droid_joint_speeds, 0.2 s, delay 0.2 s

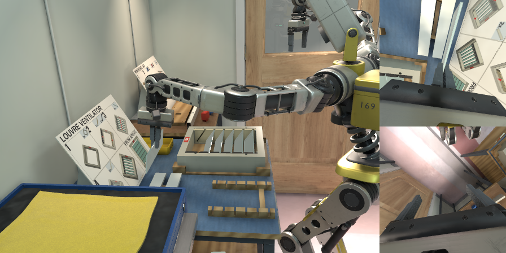R joints 141 52 -107 95 -57 111 -135, 381 -269 346, 0 0 -100, 0 100 0, 110. L joints 117 78 -112 73 90 -90 -59, 428 573 144, 9 9 -99, 80 59 12, 3. Torso joints 358. Base. Camera -426 1225 609, 67 -65 -36, -71 -70 -6

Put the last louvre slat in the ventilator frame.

[0.00, 0.00, 0.00, 0.00, 0.00, 0.00, 0.00, 0.00, -0.08, 0.11, 0.11, 1.13, -0.41, 0.07, 1.02, 1.00, 0.000, 0.000, 0.000, 0.00]
